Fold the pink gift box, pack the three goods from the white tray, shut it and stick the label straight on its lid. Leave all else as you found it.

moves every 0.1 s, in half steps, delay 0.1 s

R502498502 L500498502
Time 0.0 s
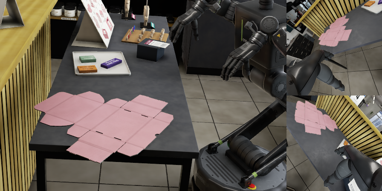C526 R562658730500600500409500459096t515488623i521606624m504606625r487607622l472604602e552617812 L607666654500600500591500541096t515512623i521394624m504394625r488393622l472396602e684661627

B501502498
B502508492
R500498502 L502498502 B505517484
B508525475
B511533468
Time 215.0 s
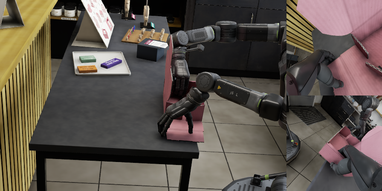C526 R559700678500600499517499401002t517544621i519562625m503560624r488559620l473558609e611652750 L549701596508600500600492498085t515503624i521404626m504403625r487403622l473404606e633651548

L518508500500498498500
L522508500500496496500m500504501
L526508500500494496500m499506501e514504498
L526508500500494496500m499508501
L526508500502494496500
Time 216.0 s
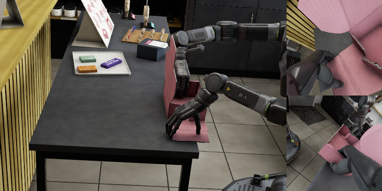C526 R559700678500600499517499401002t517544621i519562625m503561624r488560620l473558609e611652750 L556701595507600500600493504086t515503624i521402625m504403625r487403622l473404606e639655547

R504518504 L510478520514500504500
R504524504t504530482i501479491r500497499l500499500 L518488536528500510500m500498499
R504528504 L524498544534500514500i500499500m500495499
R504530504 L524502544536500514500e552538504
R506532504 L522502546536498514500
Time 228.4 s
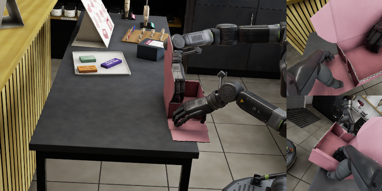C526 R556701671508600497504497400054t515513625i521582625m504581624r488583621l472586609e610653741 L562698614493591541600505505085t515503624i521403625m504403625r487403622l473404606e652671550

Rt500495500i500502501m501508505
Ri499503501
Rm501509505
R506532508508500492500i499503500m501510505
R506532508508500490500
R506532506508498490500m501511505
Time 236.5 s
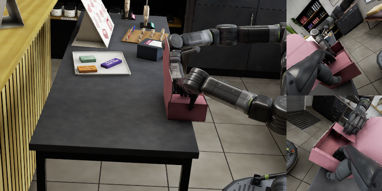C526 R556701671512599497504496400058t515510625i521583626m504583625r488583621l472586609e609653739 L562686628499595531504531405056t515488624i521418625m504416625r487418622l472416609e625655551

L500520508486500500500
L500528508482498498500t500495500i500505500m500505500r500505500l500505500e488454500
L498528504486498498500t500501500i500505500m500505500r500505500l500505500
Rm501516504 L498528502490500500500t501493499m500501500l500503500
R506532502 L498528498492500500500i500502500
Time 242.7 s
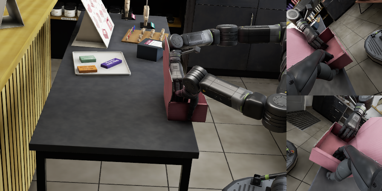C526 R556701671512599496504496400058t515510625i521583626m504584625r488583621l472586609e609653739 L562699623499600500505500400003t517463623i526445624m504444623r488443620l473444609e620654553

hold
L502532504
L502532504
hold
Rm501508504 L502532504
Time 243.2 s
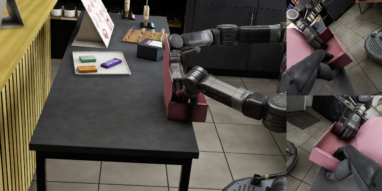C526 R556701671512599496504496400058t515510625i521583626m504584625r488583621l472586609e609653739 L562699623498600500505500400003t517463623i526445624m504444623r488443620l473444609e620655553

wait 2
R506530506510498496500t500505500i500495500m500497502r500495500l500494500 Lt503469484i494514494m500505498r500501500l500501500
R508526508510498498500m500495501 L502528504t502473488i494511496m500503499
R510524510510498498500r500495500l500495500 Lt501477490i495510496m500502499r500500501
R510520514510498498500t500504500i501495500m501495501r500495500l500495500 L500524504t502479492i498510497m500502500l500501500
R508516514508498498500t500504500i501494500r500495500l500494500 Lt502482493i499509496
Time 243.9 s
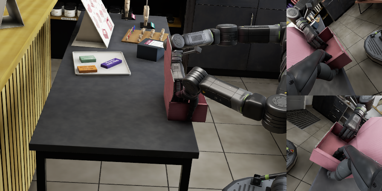C526 R557701671510599497504497400051t515515625i520578626m502583624r488578621l472580609e609653741 L562700623499600500504500400004t516462623i521444624m504443623r488442621l473443609e620655553

R508514514508498500500t500504500m501499501r500495500 L500516504t501483494i499509497m500502500
R508512514t500504500i500494500m501500501r500495500l500495500 L500514504t501484494i499508497
R506508514506500502500t499504500i500494500m501500501r500496500l500495500 L500512502m500501499
R506506512t499504500i500494500m501500501r500496500l500495500 L500510502t501485495
R506504510504500502500t500505500i500494500r500496500l500495500 L500508502
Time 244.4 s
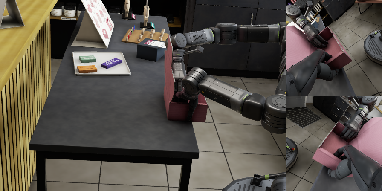C526 R558701673507600499504498400042t515520625i521569626m503585625r488571621l472571609e610653745 L562700623500600500504500400005t516463623i521444624m504443624r488442621l473443609e620655553

R506502508t500505500i500494500m501500501r500496500l500495500 L500506504i499507498
R506498508502500502500t500505500i500494500m501500500r500496500l500495500
R508496508502500504500t500505500i500494500r500496500l500495500 L500504502m500501500
R508494506t500505500i500494500r500496500l500495500 L500502502
R506492504500498504500t500505500i500494500r500496500l500495500 Lt501486495i500508497
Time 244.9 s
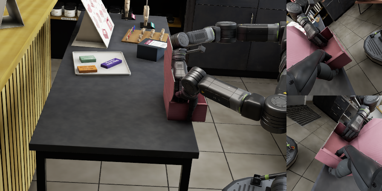C526 R559700675505600500504500400030t515528625i521560626m504586625r488565621l472564609e611652749 L562700624500600500504500400005t516462623i521443625m504442624r488442621l473443610e620655553

R506492504500498504500t500505500i500493500r500496500l500495500 L500500502m500502499
R506492506500500504500t500500499i500493499r500496500l500495500
R506492506500502504500t500503499i499498499m500499500r500503500l500507500 L502498500
R506492506500500504500t501508498i499496498m500498500 L502496500
R508492510500500504500t501514496i499494497m500496500 L502494506
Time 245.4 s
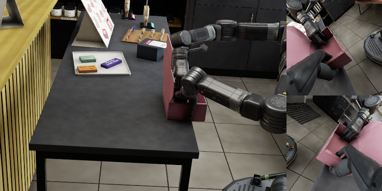C526 R560699675502600500504500400024t515531624i521554626m504586625r488562621l472562609e611651752 L561700624500600500504500400005t516462623i521443625m504442624r488442621l473443610e620655553

R512488534500506502500t501515495i499491496m500496500 L498490530500506500500
R517486560500512502500t501514496i499489496m500495500e521488564 L495486556500512500500
R521482578498514500500i499488495r500499500l500499500e529486578 L491482578500514500500
R523482584498516500500i500487495l500498500 L491480586500516500500
R525484586500518500500i500485495m500498499r500498500l500497500 L493482590500516500500
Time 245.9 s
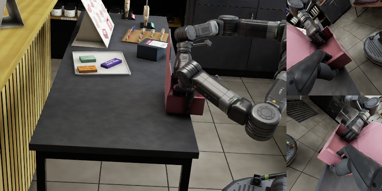C526 R563695688500600500496500400016t515536623i520556626m504580625r488564621l472567609e615649764 L560697635501600500496500400005t516462623i521443625m504442624r488442621l473443610e612666560

R525488584500518500500t502513495r500498500 L493486588500516500500
R525492584500516498500e545494568 L491492588500516500500
R523498584500516498500e547494564 L491496590500518502500
R523500584502516498500 L493500590500518502500
R523500582502516498500 L493500588500516500500
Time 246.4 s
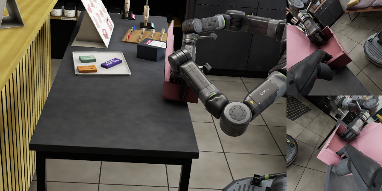C526 R568693709500600500481500402016t516536624i522555626m504578624r488562621l472564609e626647783 L557695658501600500481500402005t516462623i521443625m504442624r488442621l473443610e596676580

R521498576500514500500 L493498582500514500500
R519500566500512500500 L495498572500512502500
R514500542500508500500 L498498546502508502500
hold
hold
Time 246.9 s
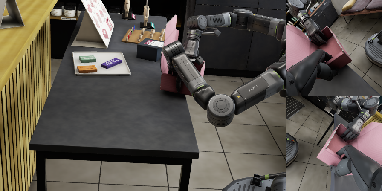C526 R572694725500600499470499405016t516536624i522555626m504578624r488562621l472564609e638648795 L555695675501600500470500405005t516462623i521443625m504442624r488442621l473443610e586678597

L500498496500500500500
hold
hold
B502499503
B510498514
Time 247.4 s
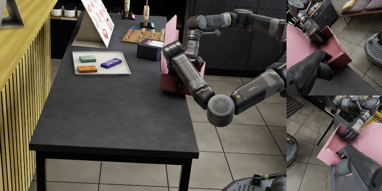C526 R572693724500600500470500405016t516536624i522555626m504578624r488562621l472564609e638648795 L555695675501600500470500405005t516462623i521443625m504442624r488442621l473443610e586678598

B520496529
B531495544
B539494555
B547493565
R500498500 B551492572
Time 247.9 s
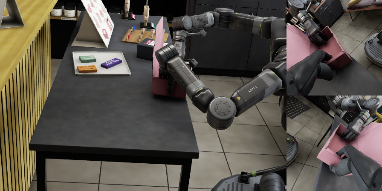C526 R553694715500600500484500401016t516536624i522555626m504578624r488562621l472564609e614648794 L544695663501600500483500401005t516462623i521443625m504442624r488442621l473443610e585678592

B553492575
B552493574
R504496498502500500500 B549493570
B544494563
R506496500 B537494552
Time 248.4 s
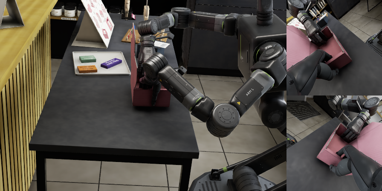C526 R522694689501600500510500401016t516536624i522555626m504578624r488562621l472564609e560648782 L526695637501600500510500400005t516462623i521443625m504442624r488442621l473443610e586678579

B528495539
B517497524
hold
Rt501513496i498485494
hold
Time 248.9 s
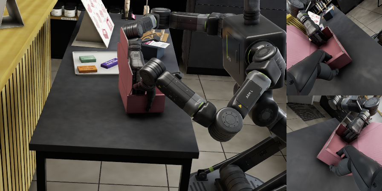C526 R512693677500600501520500402016t516536623i522555626m504578624r488562621l472564609e536648771 L522695626501600500520500402005t516462623i521443625m504442624r488442621l473443610e587678573

hold
hold
hold
hold
hold
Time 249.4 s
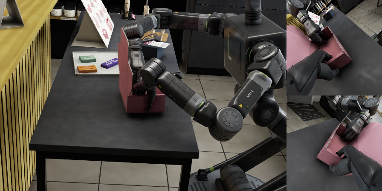C526 R513694677501600501520500402016t516536624i523555626m504578624r488562621l472564609e536648771 L522695626501600500520500402005t516462623i521443625m504442624r488442621l473443610e587678573

R502510502 L502512502i499510496l499501500
R502524502 L502524502
R502526502 L502524500
R502514500 L502514500
R502506500
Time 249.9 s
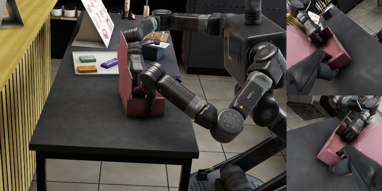C526 R513698677500600501520500402016t516536624i523555626m504578624r488562621l472564609e536650771 L522699626501600500520500402005t516462623i521443625m504442624r488442621l472443610e588680574

hold
hold
L500498500
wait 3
R502496500
Ll501501499
hold
R504496502
hold
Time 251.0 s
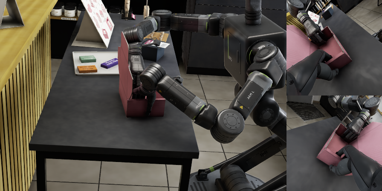C526 R513698677500600501520500402016t516535624i523554626m504578624r488562621l472564609e536650771 L522700626501600500520500402005t516462623i521443625m504442624r488442621l473443609e588680574

Rt502514495i497485493
Rt501507498i498492497 Lt500493498i500505498m500501500r500501500l500501500
Rt500500501i501500500 Lt501500500i500501500m500501500r500501500l500501500
Rt500499500i502501500m500501500r500501500l500501500 Lt500501500i500499500m500499500r500499500l500499500
Rt500498500i501501500m500502500r500502500l500502500 Lt500501500i500498500m500498500r500498500l500498500
Rt500498499i500501499m500503500r500503500l500503500 Lt500502500i500498500m500497500r500497500l500497500
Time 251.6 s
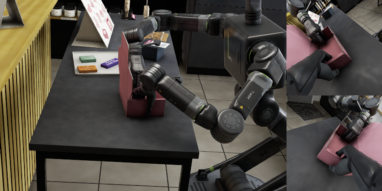C526 R513698677500600501520501402018t516534625i523557627m504578624r488563621l473564609e537650771 L522700626501600500520500402008t516464624i521442625m504441624r488441622l473442609e588680574

Rt500497500i500502500m500504500r500504500l500504500 Lt500502500i500497500m500497500r500496500l500497500
Rt500490500i500510499m500507501r500508500l500508500 Lt500509500i500490500m500491500r500490500l501492500
Rt499491500i499515499m500505501 Lt500511501i500487500m500490501r500490500l499487500
Rt499492500m500502501 Lt500510501i500490500r500492500l500489500
Ri499507500m500498500 Li500496500r500496500l499493500
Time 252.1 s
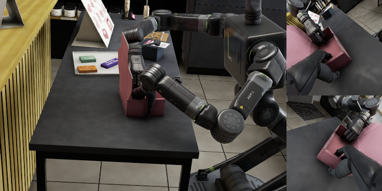C526 R513698677500600501520501402037t516525624i522568625m504586625r488571621l473573609e537650771 L522700626501600500520500402028t516473624i521430625m504431625r488431622l473431610e588680574

Ri499501500m500496500
Rm500496500
Rm500496500
Rm500496500
Rm500495500
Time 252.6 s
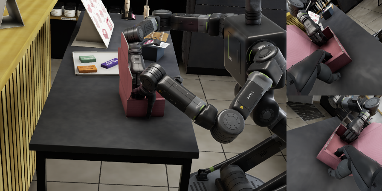C526 R513698677500600501520501402039t515522624i521571625m504581625r488572621l473574609e537650771 L522700626501600500520500402033t515477625i521428625m504429625r488428622l472427610e588680574

Rm500495500
Rm500495500
Rm500495500
R502486500 L502484502
R502462500 L502458502
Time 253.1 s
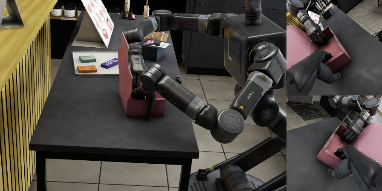C526 R513698677500600501520501402035t515522624i521571625m504573625r488572621l473574609e537650771 L522700626501600500520500402033t515477625i521428625m504429625r488428622l472427610e588680574

R502442500 L502438502
R502436502 L502432502
R502436502e498466498 L502432500
R500436502 L502430500
R500450500 L502446502
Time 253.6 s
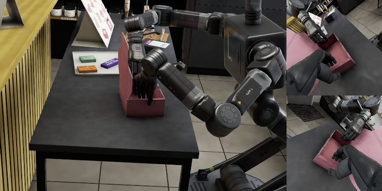C526 R513684677500600500520500402034t515522624i521571625m504572625r488572621l473574609e536644771 L522684626501600500520500402033t515477625i521428625m504429625r488428622l472427610e584675574

R502474500 L502472502
hold
hold
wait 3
L506496502
hold
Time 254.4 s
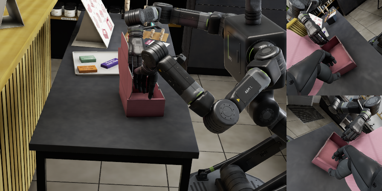C526 R513679677500600501520501402034t515522624i521571625m504572625r488572621l473574609e536641770 L522679626501600500520500402033t515477625i521428625m504429625r488428622l472427610e582672574

hold
hold
R496498538500496500500t500495500i500505500m500505500r500505500l500505500 L504476494504490496500t500497500i500504500m500504500r500504500l500503500
R489496578500490500500t500491500i500509500m500508500r500509500l500508500 L506454486506478490500t500494499i500501500m500501500
R485498604498488500500e529508562 L506438482508468488500t500489498i500503500m500502500
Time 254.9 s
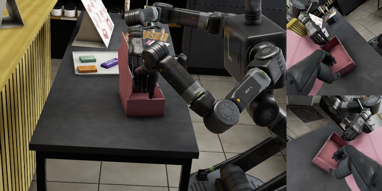C526 R513679679500600501521501402036t515522624i521572625m504573625r488573621l473575609e536642772 L523678626502600501522501402032t515477625i521429625m504430625r488429622l472427610e582671573

R485502610498486500500l500505500e533508562 L504436482510466486500t499499500i500499500
R485508614500486500500e535510560 L502432480510466486500t500496499i500503499m500502499
R483510612502484500500e532510552 L498434480510466486500t500505501i500502500m500501500
R483512612502484500500e530510544 L496434480510464488500
R483510612500484500500e532508542 L492434478510464488500
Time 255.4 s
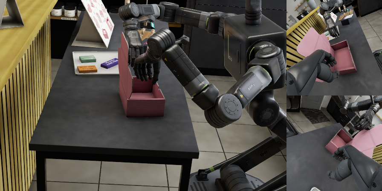C526 R508681707500600500533500406051t515514624i521580625m504580625r488581621l473583609e545644788 L524662621512599511549504413023t515470624i521432625m504432625r488432622l473429610e582664570

R487510614500486500500e530506538 L484434478510464486500
R487512612500486500500e526504532 L476440480510466486500
R485512610502486500500e524502526 L466446482510466486500
R485510608502486500500 L456452484510466486500
R487508600500486500500 L448462486510464488500
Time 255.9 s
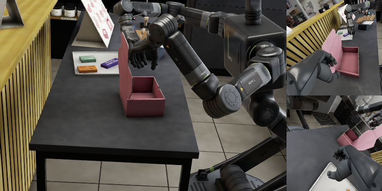C526 R503684736500600500545500411051t515514624i521580625m504580625r488581621l473583609e553645797 L518646616518595525574504433026t515474624i521433625m504432625r488432622l473429610e579655570

R489506588500488500500 L442472489510464488500
R494502552 L438482491510466488500
R500500520 L434490493510466486500
L434496493510464486500
L434502495510464488500
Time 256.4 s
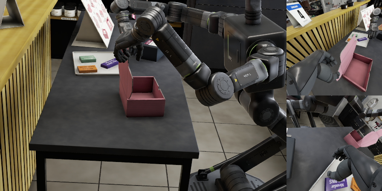C526 R501686754500600499552499414051t515514624i521580625m504580625r488581621l473583609e555646800 L503640614520590540591498459026t515474624i521433625m504432625r488432622l473429610e573648576

L436506497508464488500
L438508499508466488500
L438510501510466488500
L440512501510466488500
L444514501508468490500
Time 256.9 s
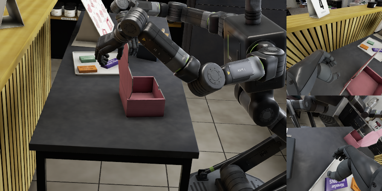C526 R501686753500600500552500414051t515514624i521580625m504580625r488581621l473583609e555646800 L486642614516583553599489488026t515474624i521433625m504432625r488432622l473429610e566643583

L452512500506472490500
L474506500504482494500
L492502498
hold
L504498498
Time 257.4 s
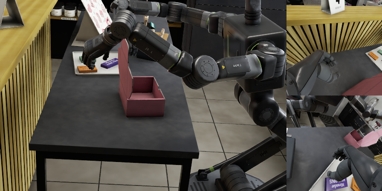C526 R501686754500600500552500414051t515514624i521580625m504580625r488581621l473583609e555646800 L475644614511580560598481507026t515474624i521433625m504432625r488432622l473429610e562640589

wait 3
R502496498
hold
hold
R502498498
hold
hold
B499497503
B497488512
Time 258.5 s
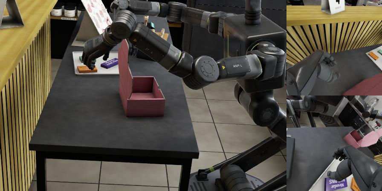C526 R501686753500600500552500414051t515514624i521580625m504580625r488581621l473583609e555646800 L475644614511580559598482507026t515474624i521433625m504432625r488432622l473429610e563640589

B494475526
B491461540
B489451550
B488443557
B487439562
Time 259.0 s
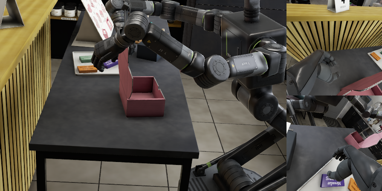C526 R495686753500600500560500420051t515514624i521580625m504580625r488581621l473583609e545646806 L485644612504580560597482517026t515474624i521433625m504432625r488432622l473429610e574640596

B487438563
B488441560
B489447554
B491456546
B493467535
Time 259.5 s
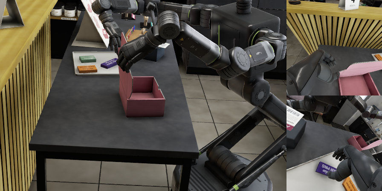C526 R484686753500600499576499435051t515514624i521580625m504580625r488581621l473583609e520646814 L504644614491580560591482538026t515474624i521433625m504432625r488432622l473429610e595640617

B495480521
hold
hold
hold
hold
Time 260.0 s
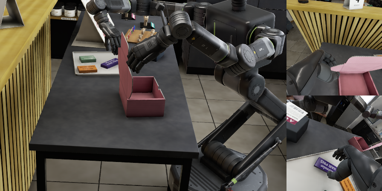C526 R480686752500600500581500441051t515514624i521580625m504580625r488581621l473583609e512646816 L511644614487580559588482544026t515474624i521433625m504432625r488432622l473429610e601640624

hold
hold
hold
hold
R500526496500496500500m500501500
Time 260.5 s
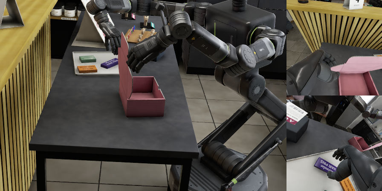C526 R480686752500600500581500441051t515514624i521580625m504580625r488581621l473583609e513646816 L510644614487580559588482544026t515474624i521433625m504432625r488432622l473429610e601640624

R496554494500494500500t500498500i500501500m500502500r500501500l500501500
R496562494502494500500
R500548496t500499500
R502534498r500501500
R504526502
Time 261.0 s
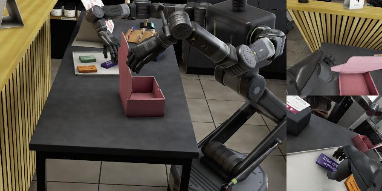C526 R479697751501600500583500444054t515512624i521581625m504582625r488581621l473584609e512650814 L510644614487580559588482544026t515474624i521433625m504432625r488432622l473429610e601640624

R502514500
R502504500
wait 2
Rm499500500
Rt500505500i500495500m499495500r500495500l500495500
Rm500495500
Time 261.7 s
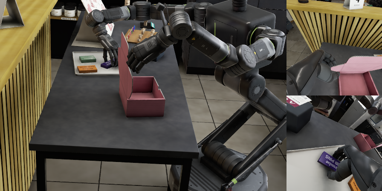C526 R479701751500600500583500444054t515512624i521581625m504582625r488582621l473584609e512652814 L510644614487580559588482544026t515474624i521433625m504432625r488432622l473429610e601640624

Rt500505500i500495500m500495500r500495500l500495500
Rt500504500i500495500m500495500r500495500l500495500
Rt500504500i500495500m500495500r500495500l500495500
Rt500504500i500495500m500495500r500495500l500495500
Rt500504500i500495500m500495500r500495500l500495500
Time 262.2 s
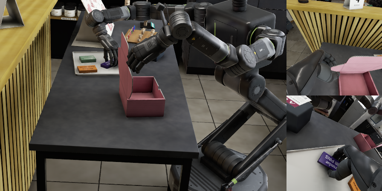C526 R479701751500600500583500444041t515518624i521574625m504574625r488574621l473576609e512652814 L510644614487580559588482544026t515474624i521433625m504432625r488432622l473429610e601640624

Rt500502500i500499500m501500500r500495500l500495500
Rt500508499i500497500m500499500r500498500
Rt501514498i500495499m500499499
R502492500t501516497i500493499m500497499r500499500
R502478500t500516497i500491498m500495499
